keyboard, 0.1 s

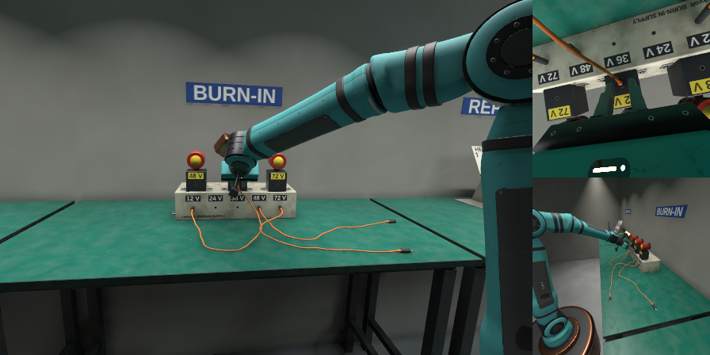R -87 197 914, -12 57 81, -99 0 -14, 25. Camera 1132, 1 19 98, 100 -3 0

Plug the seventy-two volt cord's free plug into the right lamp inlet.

> d15 r5 s10 e2
